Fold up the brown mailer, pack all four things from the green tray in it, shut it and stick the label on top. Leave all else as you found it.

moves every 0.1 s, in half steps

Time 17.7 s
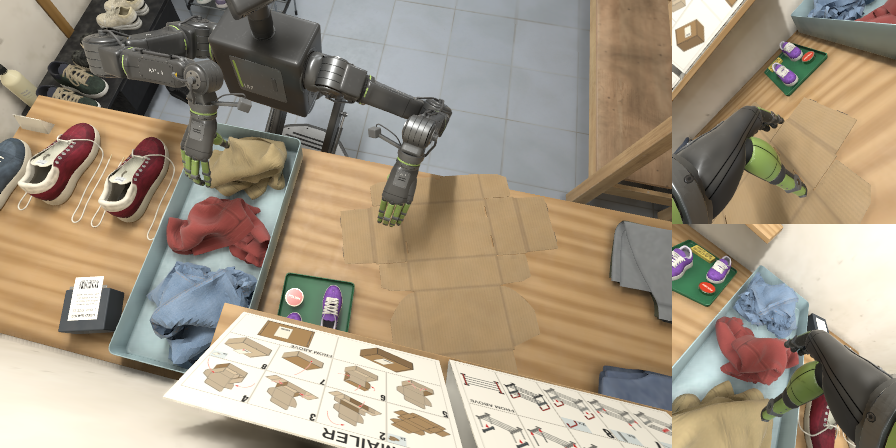C569 R419712371500600500465500406096t515488623i521606624m504606625r487607622l472604602e357676427 L531736357500600499535501594096t515512623i521394624m504394625r487393622l472396602e568738427

R499498501 L499498501
R499496501 L499494501
R499488501e501488499 L499486501e500490500
R499476501e501476499 L499474501e500478500
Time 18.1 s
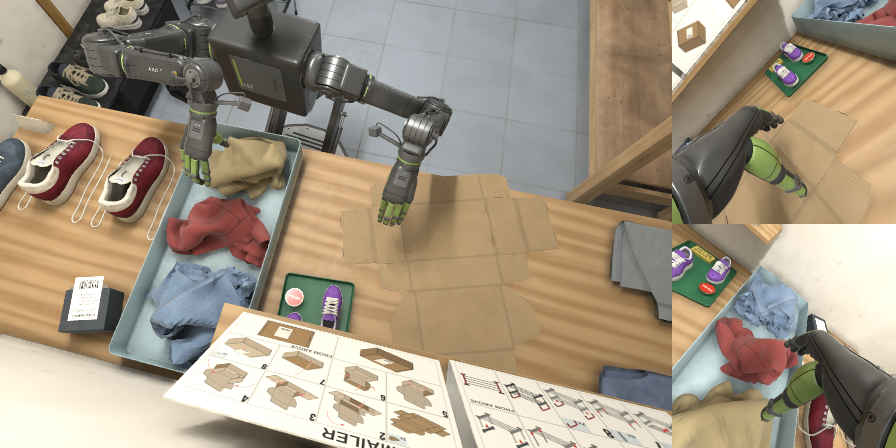C569 R419710371499600501465500406096t515488623i521606624m504606625r487607622l472604602e357675427 L531735357500600499535501594096t515512623i521394624m504394625r487393622l472396602e568737427

R499464501e501464499 L499464501e500466503
R497458503e501458499 L499456501e500460500
R499448501e503454500 L497448500e500454497
R497446500e504454502 L497446500e500452497
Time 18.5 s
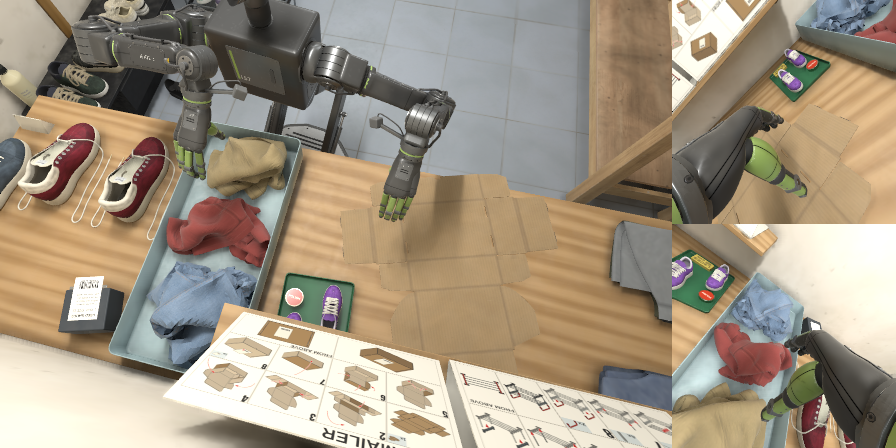C569 R419700371500600500465500406096t515488623i521606624m504606625r487607622l472604602e358666427 L531725356500600499535501594096t515512623i521394624m504394625r487393622l472396602e568728426

R499452501e503456500 L499452501e500456500
R499458501e501458499 L500458503e500460503
R499454501e501456499 L499454501e500458500
R499454501e503456500 L499452501e500456500
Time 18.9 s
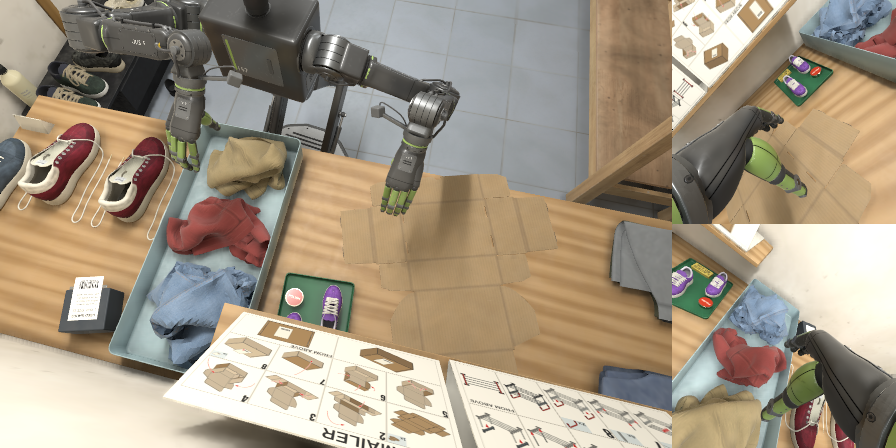C569 R419691371499600501465500406096t515488623i521606624m504606625r487607622l472604602e358657427 L531715356500600499535501594096t515512623i521394624m504394625r487393622l472396602e568719426

R499458501e501460499 L497456503e500460500
R499458501e501460499 L497458503e500462500
R499460501e501460499 L499460501e500462503
R497458503e501458499 L499458501e500460503
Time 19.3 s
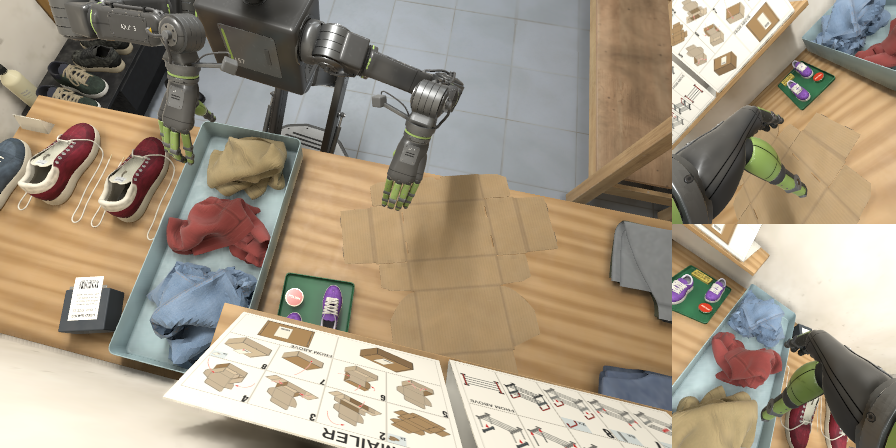C569 R419682371499600501465500406096t515488623i521606624m504606625r487607622l472604602e358648427 L531706356500600499535501594096t515512623i521394624m504394625r487393622l472396602e568709426

R497456503e501458499 L499454501e500458500
R497456503e503458500 L499456501e500460500
R500460503e504460499 L499460501e500462500
R500460503e503462497 L498460504e499464501
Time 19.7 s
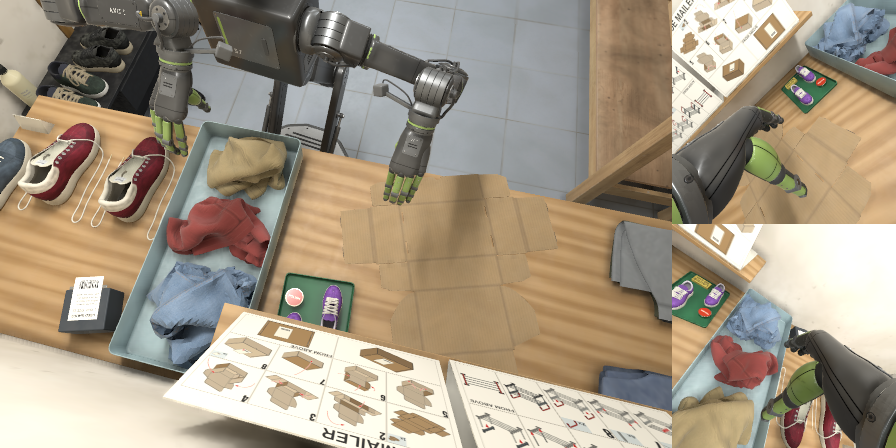C569 R419673371499600501465500406096t515488623i521606624m504606625r487607622l472604602e358639427 L531697356500600500535501594096t515512623i521394624m504394625r487393622l472396602e568700426

R500460503e503460497 L498458504e499462501
R497458503e501458499 L499456501e500460503
R497462503e501458499 L499460501e500462503
R497470503e500464497 L498470504e500470506
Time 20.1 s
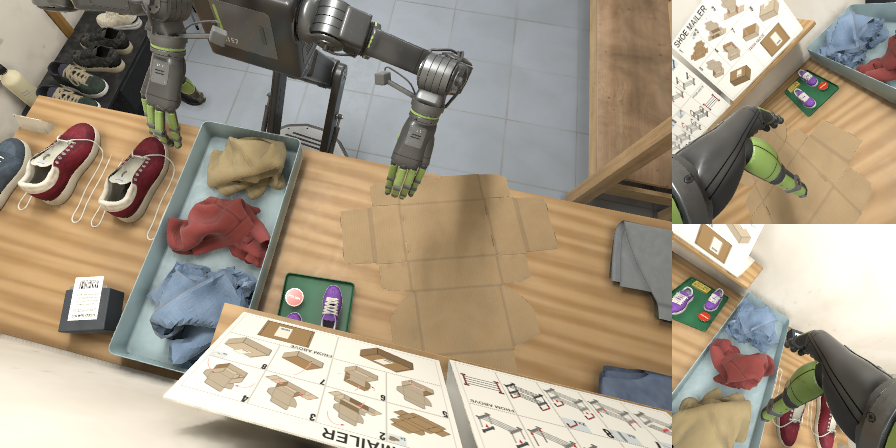C569 R419665371499600501465500406096t515488623i521606624m504606625r487607622l472604602e358630427 L531689356500600499535501594096t515512623i521394624m504394625r487393622l472396602e568692426

R500484503e500478497 L498482504e500484506
hold
R498498504
hold
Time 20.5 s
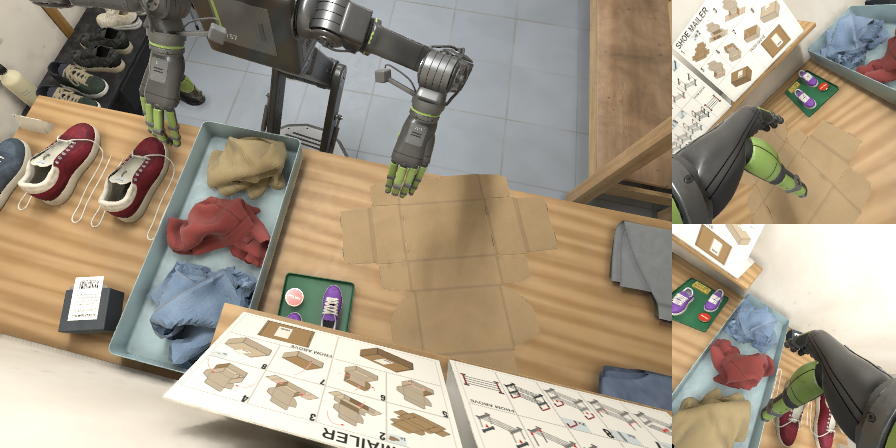C569 R419664371500600501465500406096t515488623i521606624m504606625r487607622l472604602e357627426 L531688356500600500535500594096t515512623i521394624m504394625r487393622l472396602e568690427

hold
hold
B500501500
B500504502
B500510505
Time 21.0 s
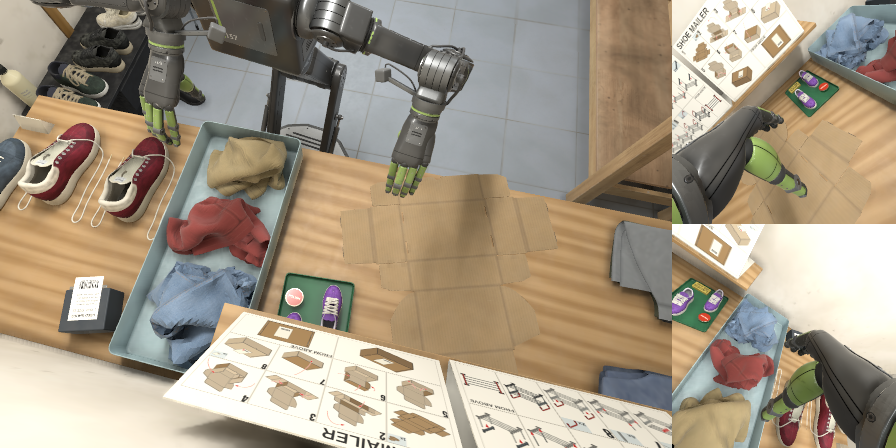C569 R419664371500600501465500406096t515488623i521606624m504606625r487607622l472604602e358627426 L532688356500600499535501594096t515512623i521394624m504394625r487393622l472396602e568690427

B500517508
B499523511
B499528513
B499533515
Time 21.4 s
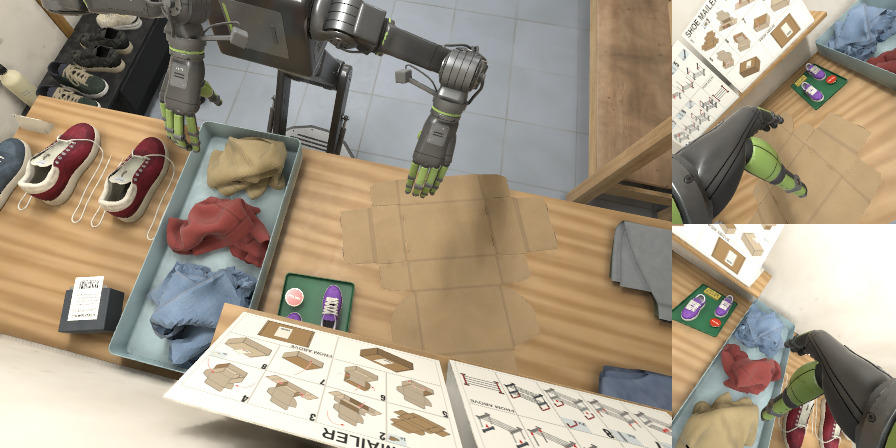C569 R429664368500600501468500405096t515488623i521606624m504606625r487607622l472604602e369627420 L542688356500600500532500595096t515512623i521394624m504394625r487393622l472396602e579690428

B499538518
B499542520
B499546522
B499550523
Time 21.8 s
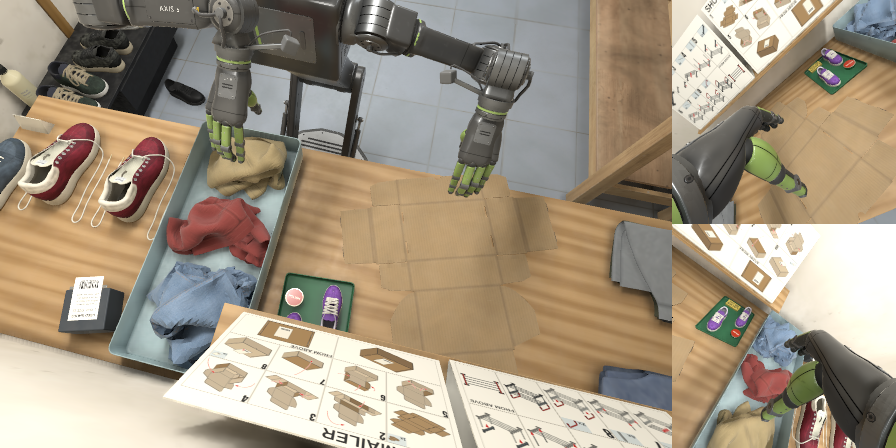C569 R455664361499600501474500403096t515488623i521606624m504606625r487607622l472604602e389627410 L568688356500600500526501597096t515512623i521394624m504394625r487393622l472396602e598690430

B498553525
B498555526
B498558528
R498496504 B498559528
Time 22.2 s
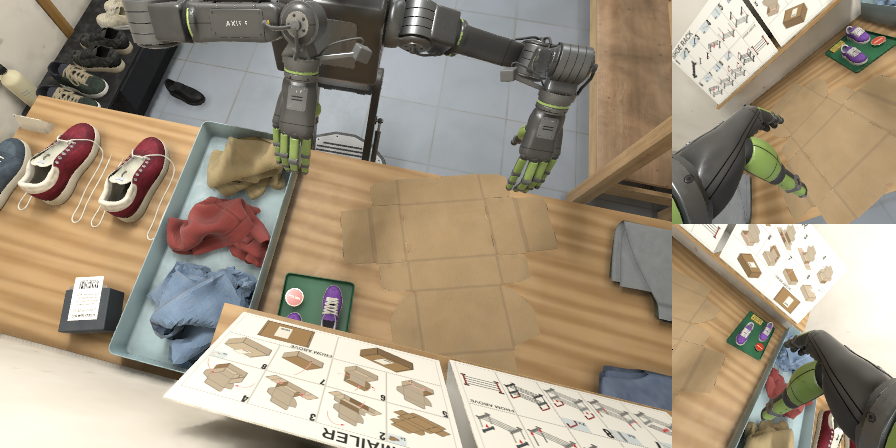C569 R487664355499600500482500402096t515488623i521606624m504606625r487607622l472604602e417627399 L600688359500600499518501598096t515512623i521394624m504394625r487393622l472396602e624690435

B498559528
B498559528
B498559528
B498558527
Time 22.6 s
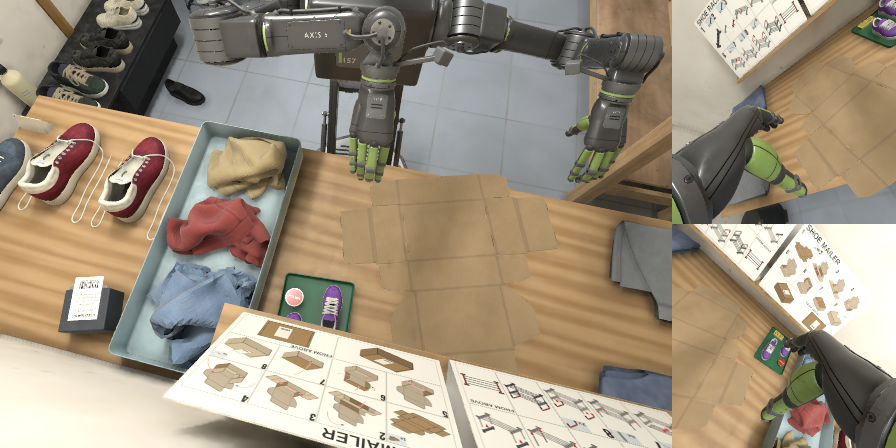C569 R522664351499600500490500400096t515488623i521606624m504606625r487607622l472604602e448627389 L634688365500600499510501600096t515512623i521394624m504394625r487393622l472396602e652690443

B498556526
B498554526
B498551524
B498546522
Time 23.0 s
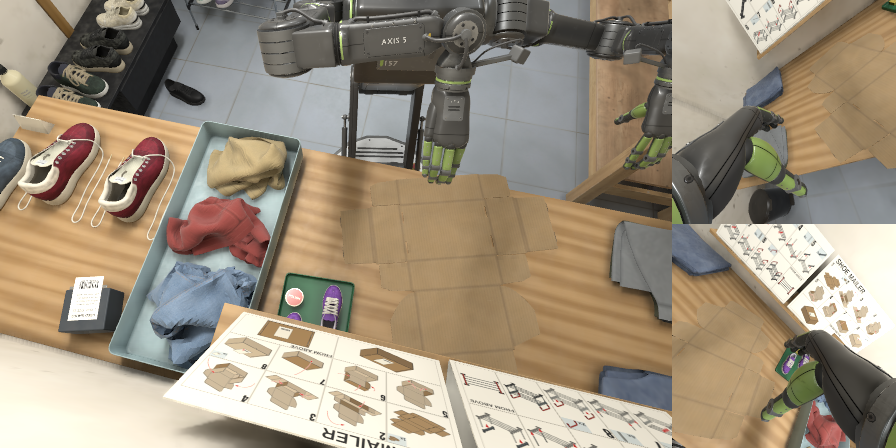C569 R554664351499600500498500400096t515488623i521606624m504606625r487607622l472604602e477627383 L665688373500600499502501600096t515512623i521394624m504394625r487393622l472396602e676690452

B499542520
B499539519
B499534516
B499528513
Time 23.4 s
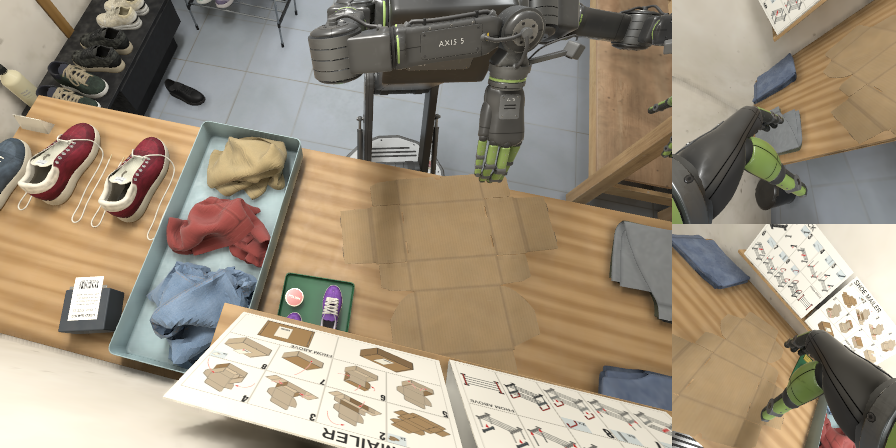C569 R577664352499600500504500400096t515488623i521606624m504606625r487607622l472604602e498627379 L686688381500600499497501600096t515512623i521394624m504394625r487393622l472396602e693689460

B500522510
B500516508
B500511505
hold
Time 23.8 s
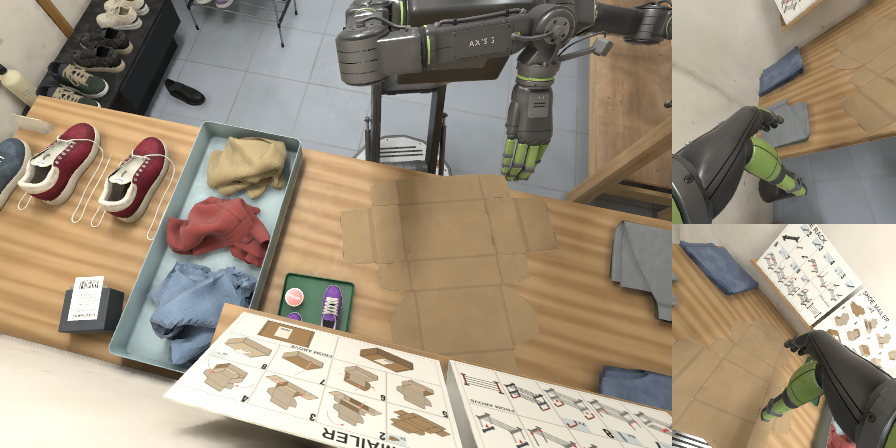C569 R587664352499600500506500400096t515488623i521606624m504606625r487607622l472604602e508627378 L696688384500600499494501600096t515512623i521394624m504394625r487393622l472396602e701689464

hold
hold
hold
hold
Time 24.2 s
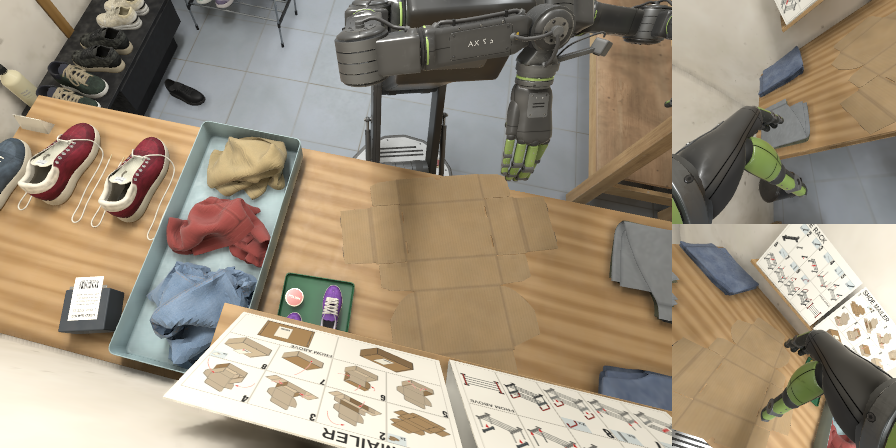C569 R586664352499600500506500400096t515488623i521606624m504606625r487607622l472604602e508627378 L695688384500600499494501600096t515512623i521394624m504394625r487393622l472396602e701689463

hold
hold
hold
hold
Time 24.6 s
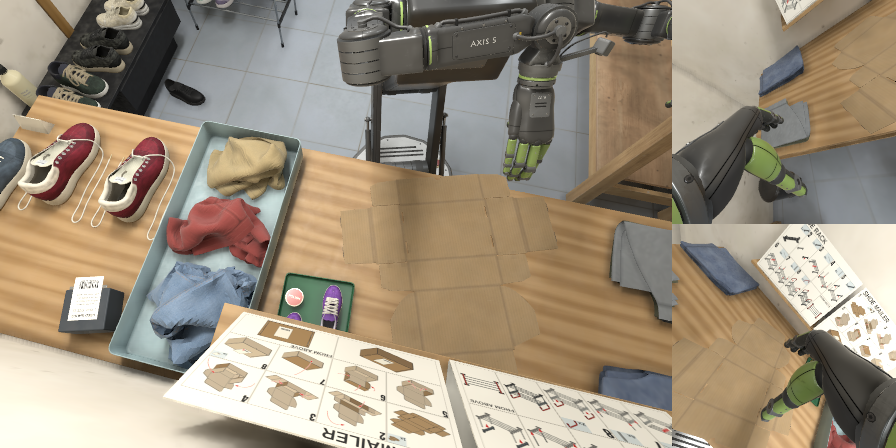C569 R587664352499600500506500400096t515488623i521606624m504606625r487607622l472604602e509627378 L696688384500600499494501600096t515512623i521394624m504394625r487393622l472396602e701690464

hold
Li499500500m500504500
Li498500500m500524497r500516501l500505502
Li496500500m501550480r500543492l502529507
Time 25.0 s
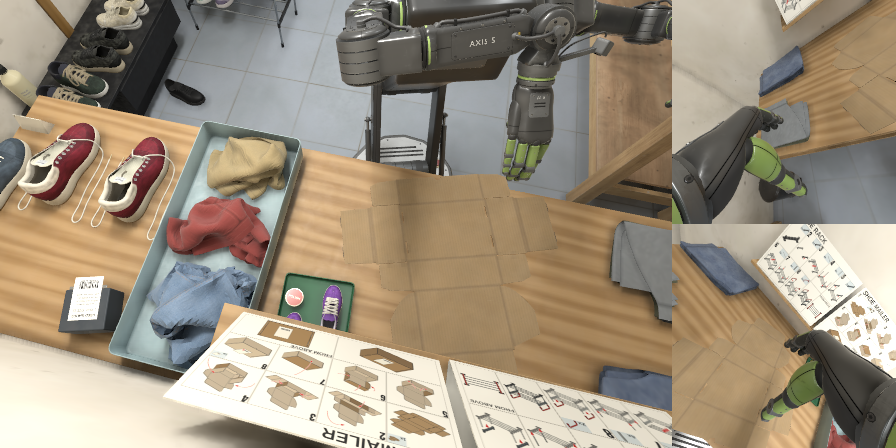C569 R587664352499600500506500400096t515488623i521606624m504606625r487607622l472604602e509627378 L696688384500600499494501600096t515512623i520394624m504402625r487397622l472397603e701690464

Li495500500m502555456r502562465l506558491
Lm502534457r503548448l507558463
Lm501512474l505532455
Lm500503492l501507470
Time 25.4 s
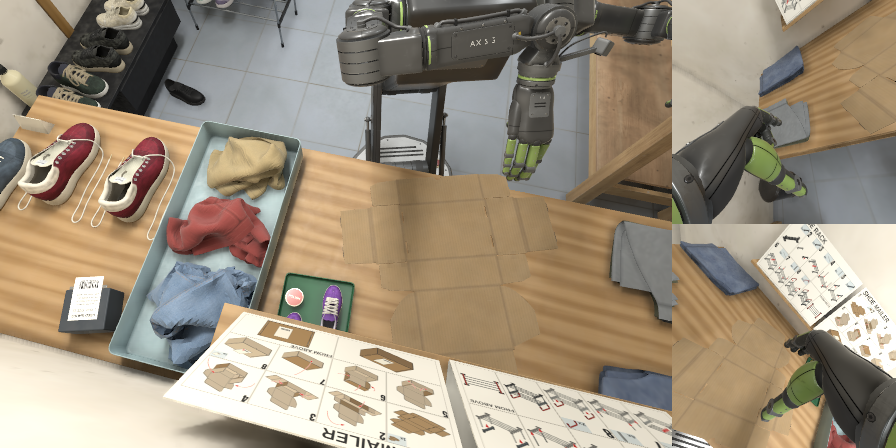C569 R587664352499600500506500400096t515488623i521606624m504606625r487607622l472604602e509627378 L696688384500600499494501600071t515512623i515396624m506455580r490460574l479462573e701690464

Lm500501495r500500495l500500490
Lr500499495l500500495
Ri499500500m500496500 Lr500499496l500500496
Ri497500500m500476497r500484501l500495502 Lr500500498l500499497
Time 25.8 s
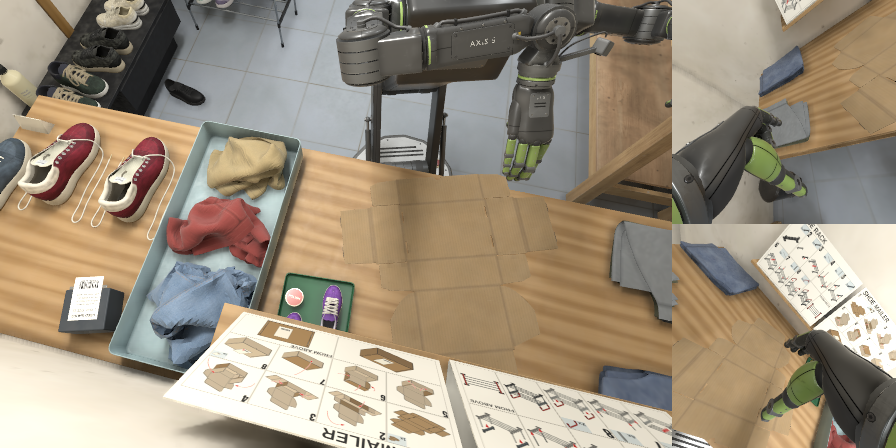C569 R587664352499600500506500400096t515488623i521606624m504605625r487607622l472604602e509627378 L696688384500600499494501600071t515512623i515396624m506456575r490460567l478461561e701690464

Ri496500500m501449480r500456492l502471507
Ri495500500m502445456r502438465l506442491
Rm502466457r503453448l507442463
Rm501488474r502479458l505468455 Lr500499500
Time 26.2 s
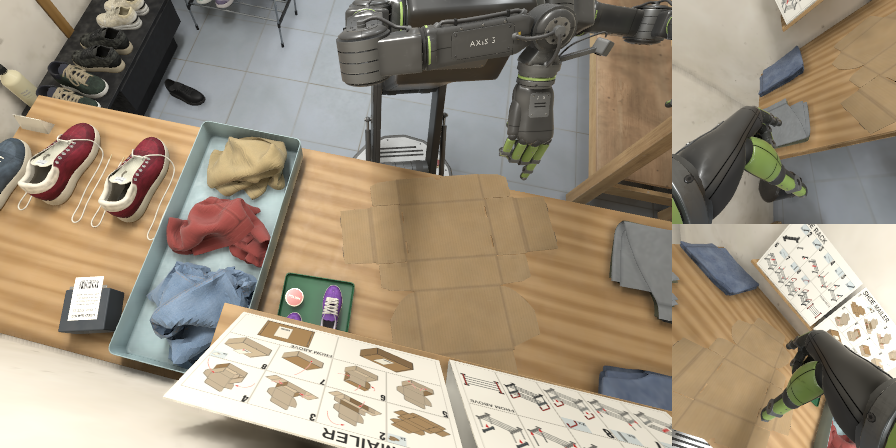C569 R587664352499600500506500400074t515488623i516605624m505548594r488549601l475557603e509627378 L696688384500600499494501600071t515512623i515396624m506456575r490460567l479461560e701690464

Rm501497492l501493470
Rm500499495l500500490
Rr500500498l501500498
Rr500500498l501500498
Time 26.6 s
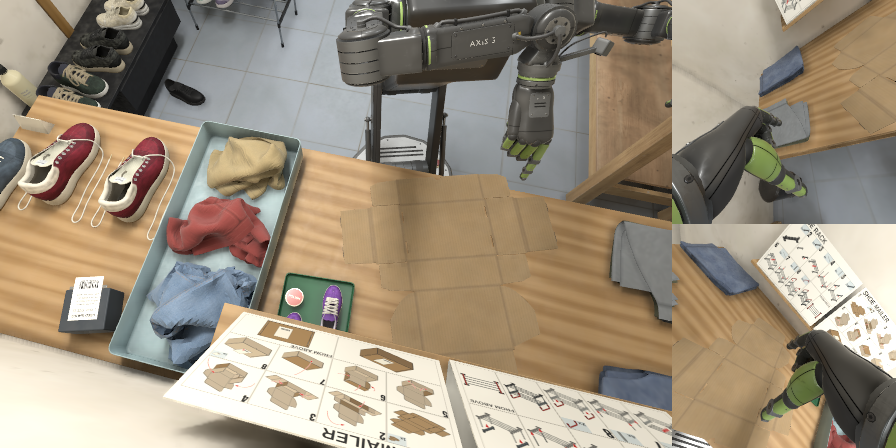C569 R587664352499600500506500400072t515488623i515605624m506543575r490540569l479538564e509627378 L696688384500600499494501600071t515512623i515396624m506456575r490460567l479461560e701690464

Rm500500499r500500498
Rr500500498l500500498
Rl500500498 Le499508493
Le498516486
Rr500501499l500500498 Le497520481
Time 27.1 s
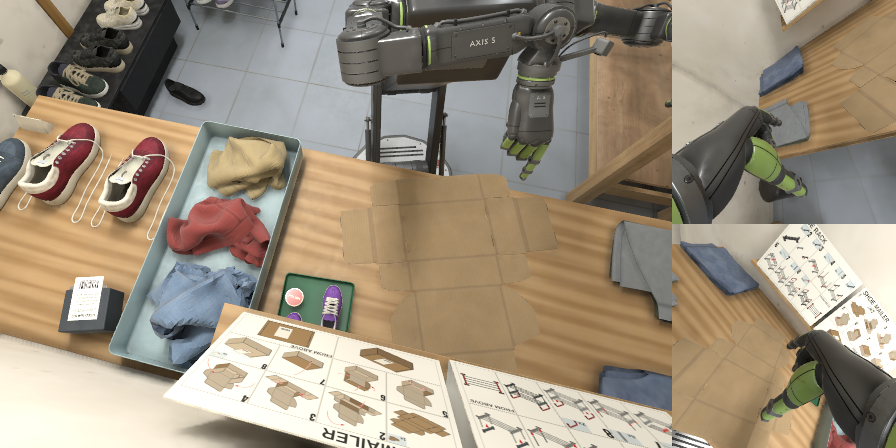C569 R587664352499600500506500400072t515488623i515605624m506544575r490540567l479539561e509627378 L696688384500600499494501600071t515512623i515396624m506456575r490459567l479461560e701691462

Rl500500499 Le496524477
Le494526476
L497498503e493526471
Le492526470
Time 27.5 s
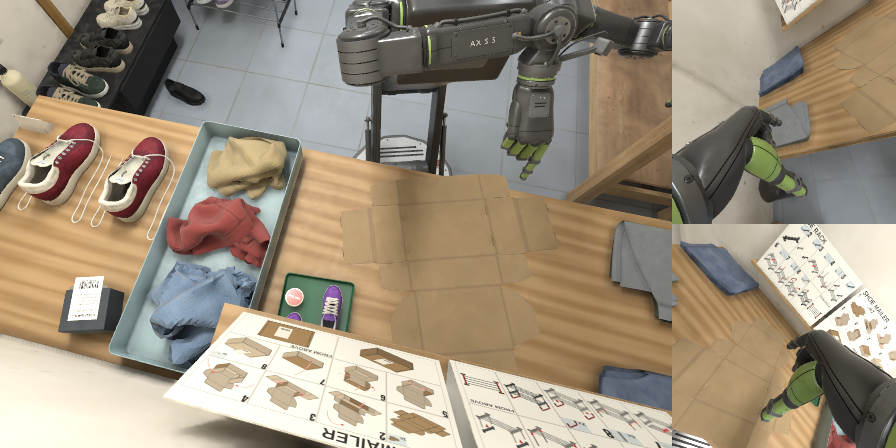C569 R587664352499600500506500400072t515488623i515605624m506543575r490540566l479539560e509627378 L696688384500600499494501600071t515512623i515396624m506456575r490459567l479461560e700696456

Le492524470
Le492524467
R488508495500494500500t500511501i500484500 L486504491500506500500t500489501i500512501
R471522483499484499500t500512501i500483498 L469512471499516501500t500488501e504490504
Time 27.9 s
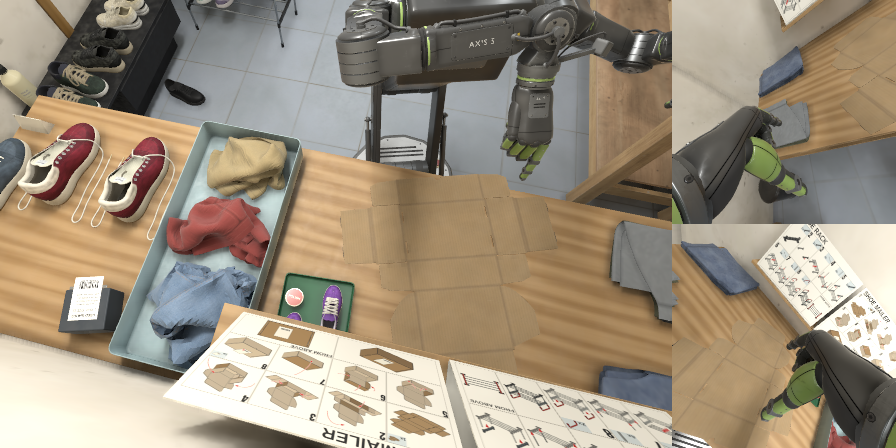C569 R586664352499600500508500400067t515490624i515601625m506543575r490540566l479539560e508628378 L695688383500600499495501600067t515510624i515399625m506456575r490459567l479461560e698701450

R454538469497474497500t500513501i500485495 L449518452499524501500t500487501i500512499e509474513
R440550460497468497500t500510496i501486483 L434526438497532500500t500490496i500510489e510470502
R435556456497464497500t500511490i501489486 L431530431496536501500t500489490i501513482
R436558455497464497500t501513483i500497492 L431534428497536503500t501488483i501510485e510472478
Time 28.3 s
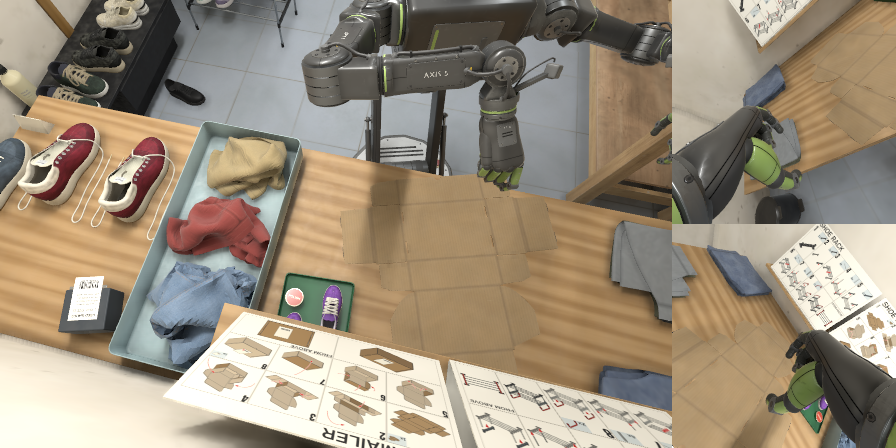C569 R577673345501600499527499404041t515505623i516579613m506543575r490540566l479539560e490639376 L685693373499600499515501599044t515495623i515416619m506456575r490459567l479461560e701694451

R443554460497466497500t501510486i500499498 L436532434496534501500t501490486i500503493
R451548466496470498500t500504500i501496498m500500499r500500499l500500499 L444528443494530502500t500496492i500502498e510456481
R455542470496472498500t499499501i500498498m500500499r500499500l501500500 L451524450494526502500t499499500i500501499m500500499r500500499e505470472
R450546467497470497500t499502497i500498499r500499500 L449530449496528504500t499501500i500500499e489518443
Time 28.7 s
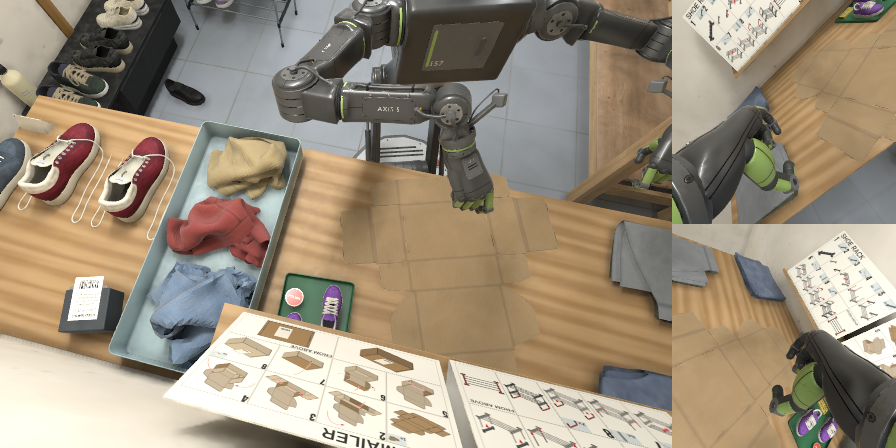C569 R565685336503600497550496413028t516516611i516575607m506544574r490540566l478539559e476652378 L672701359498600498538503593029t516484607i516423608m506456575r490459567l479461560e703685445

R443556460497466497500t500509493i500495498m500500498r500500498l500501498 L437538438496534504500t500499499i500501500
R439562455497464497500t500501496i500501500m500500501r500501500l500501500 L431542431496536501500i500500501
R439568455497462497500m500500501l500500501 L431544431497536500500i500501500e451560405
R440568457496464498500 L435546435496534501500e446552415
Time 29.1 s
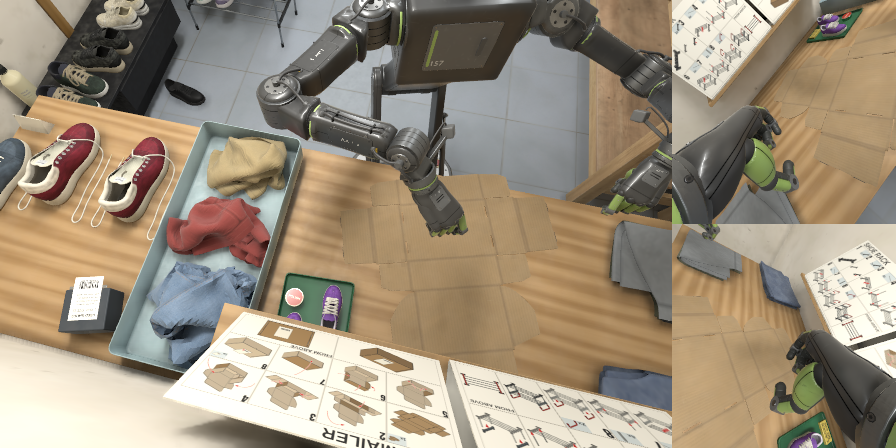C569 R552700326506600497572494431025t516519606i516575607m506543574r490540566l479540559e466664383 L657710343495600496562506578028t516483607i516424608m506456574r490460566l478461560e694698426

R443568460496464498500 L436550439497534503500
R444572461495466497500 L437554441497534503500
R446576463495468497500 L441556443496532501500
R447582464496468498500 L445562444496528501500
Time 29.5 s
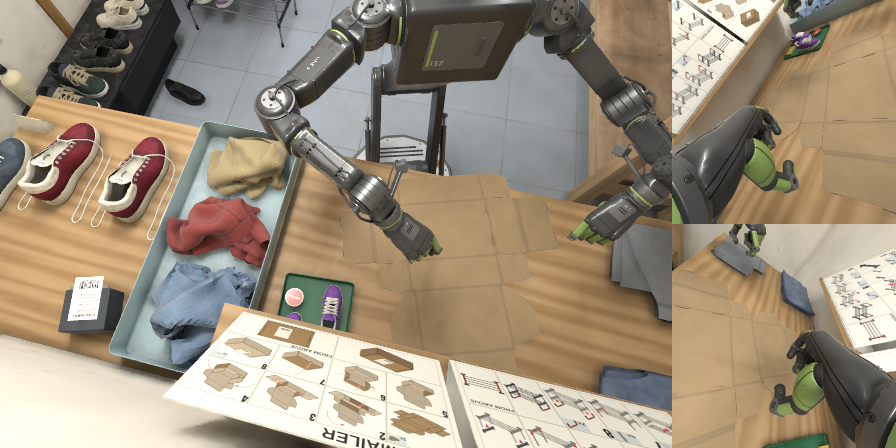C569 R540717317508600497587491452027t516517606i516576607m506544574r490541566l479539560e464675385 L643722329492600496580508560028t516483607i516424607m506456574r490460566l478461560e683705410

R454584466497470500500e517544493 L448566447496526501500
R461590471497476500500e525542486 L455570455496524501500
R466592474497480500500e529546488 L463576464499520501500
R476592482497484500500e533546486 L473578476499512501500
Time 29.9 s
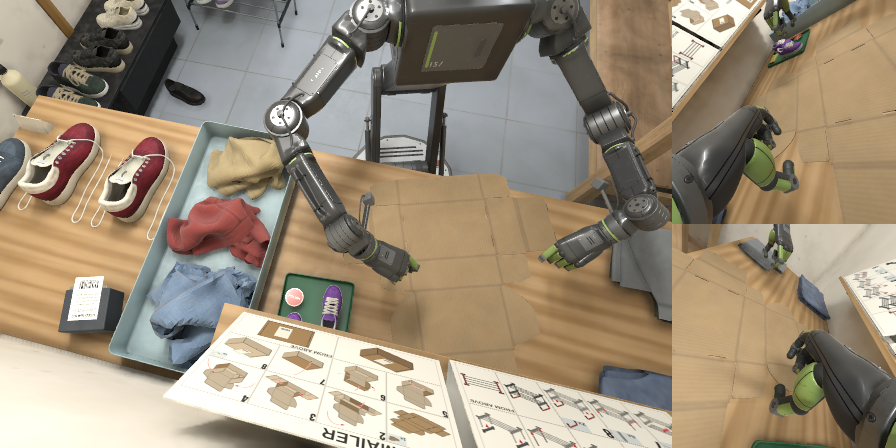C569 R532734311510599498594490467027t516517606i516576607m506544574r490541566l479539560e468685383 L634736320491600496588510546028t516483607i516424607m506456574r490460566l478461560e671709400

R485594489497490500500 L482580486497508500500
R495584497 L493576495
R499572501 L499568501
R501556501 L501556504
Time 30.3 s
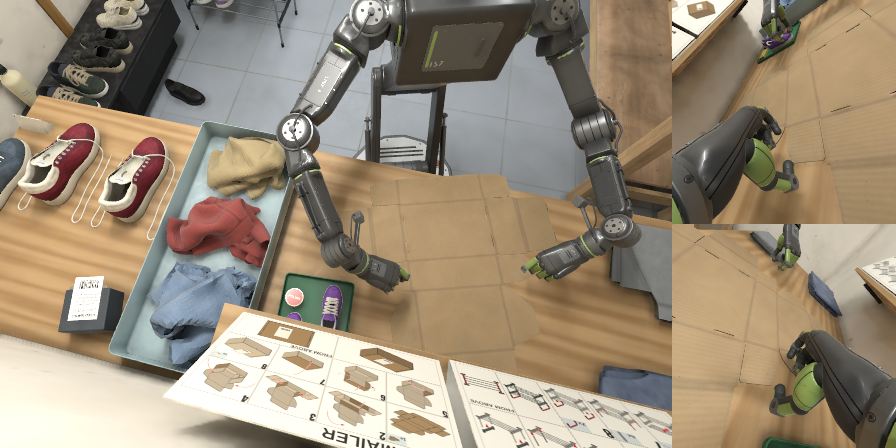C569 R529756309511599497596489473027t516517606i516576607m506544574r490541566l479539560e474694382 L631755316491599496591510541028t516483607i516424607m506456574r490460566l478461560e665714400

R501546501 L501546501
R501528501 L500530503500500500500
L500510503
R499498501
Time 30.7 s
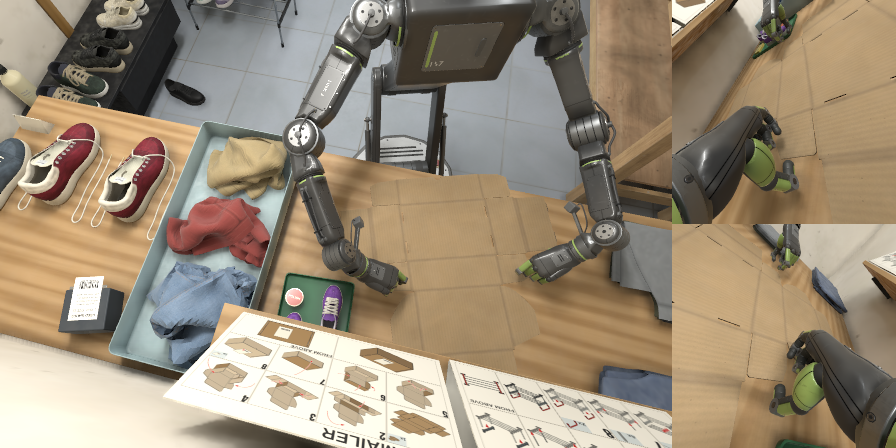C569 R529763309510599497596489473027t516517606i516576607m506544574r490541566l479539560e476698382 L631762316491599496591510541028t516483607i516424607m506456574r490460566l478461560e664716400

hold
hold
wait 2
R501494504 L500494503
hold
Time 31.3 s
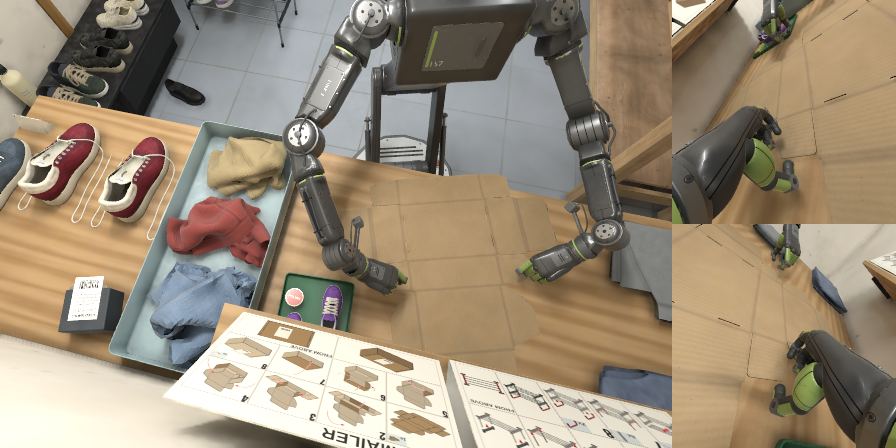C569 R529762309510599497596489473027t516517606i516576607m506544574r490541566l479539560e476698382 L631762317491599496591510541028t516483607i516424607m506456574r490460566l478461560e664716400

hold
hold
R501508504 L499510501
R500520506 L497522500
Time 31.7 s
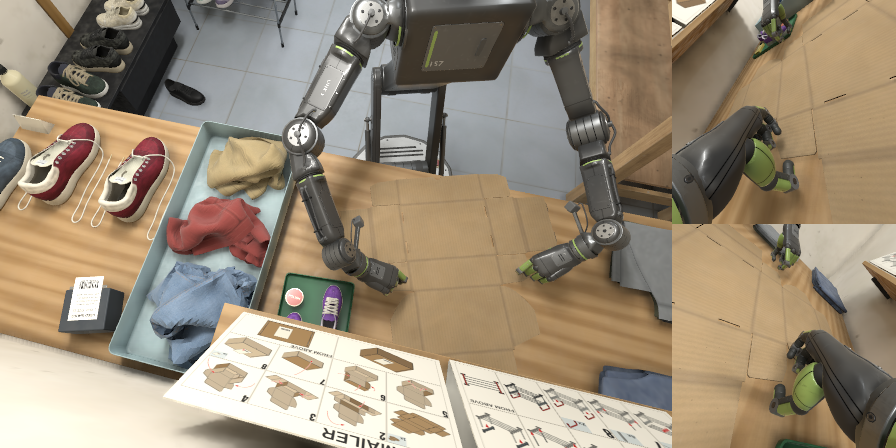C569 R529763309510599497596489473027t516517606i516576607m506544574r490541566l479539560e476698382 L631763317491599496591510541028t516483607i516424607m506456574r490460566l478461560e664716400

R499526508 L497526500
R499524508 L500522500
R500512506 L499512501
R501502504
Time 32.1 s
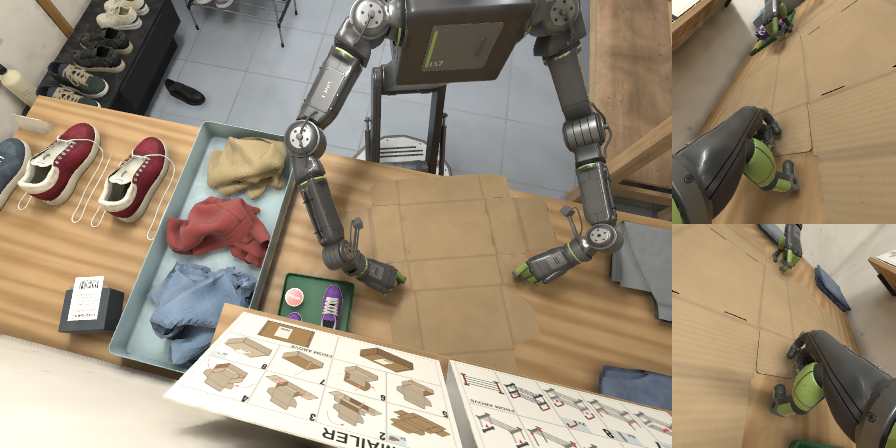C569 R529768310510599497596489473027t516517606i516576607m506544574r490541566l479539560e477701383 L631768316491599496590510541028t516483607i516424607m506456574r490460566l478461560e662717399

L500500503t500499500
hold
hold
R500502500
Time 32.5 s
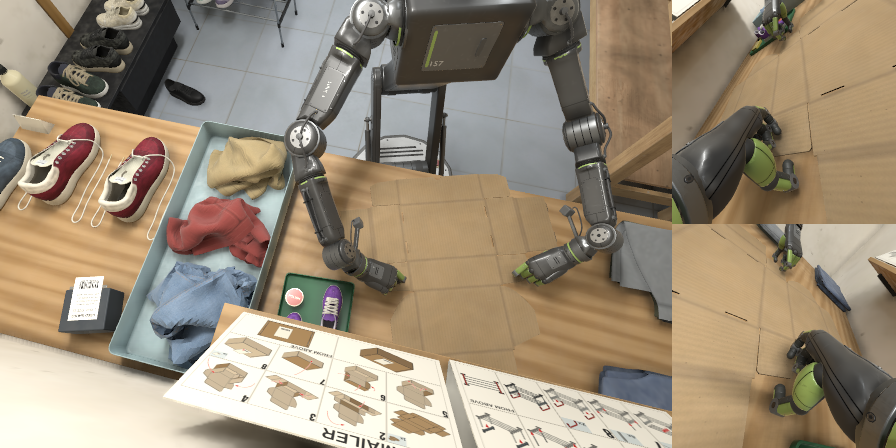C569 R529768310510599497596489473027t516517606i516576607m506544574r490541566l479539560e477701383 L631768316491599496591510541027t516482607i516424607m506456574r490460566l478461560e662717399

R500504500
hold
R500498503
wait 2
R499500501
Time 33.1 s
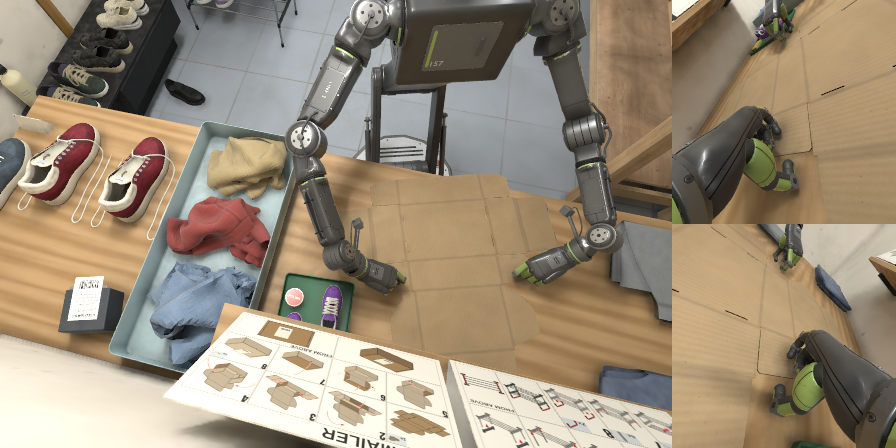C569 R529769310510599497596489473027t516517606i516576607m506544574r490541566l479539560e478701383 L631768316491599496591510541027t516482607i516424607m506456574r490460566l478461560e662717399

R499504501
Lt500501500
hold
hold
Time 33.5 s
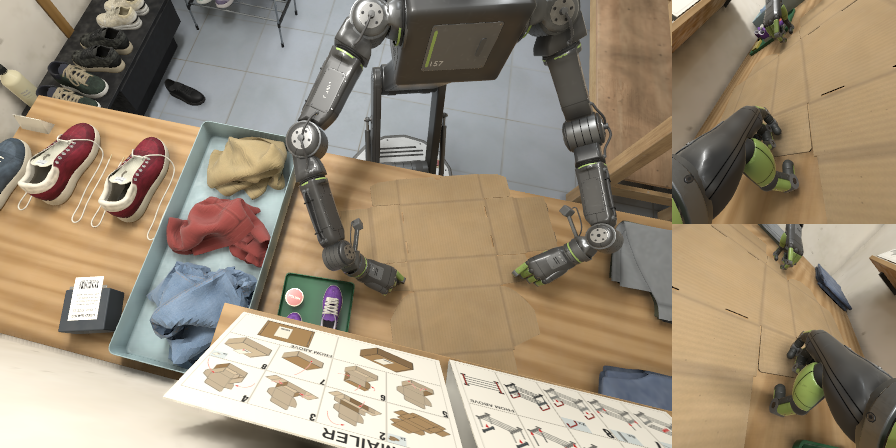C569 R529770310510599497596489473027t516517606i516576607m506544574r490541566l479539560e478701383 L631768316491599496591510541028t516483606i516424607m506456574r490460566l478461560e662717399

R511498501 L493500501
R520498501e510494491 L487498498
R523498501 L483498499
R518496503 L484498500
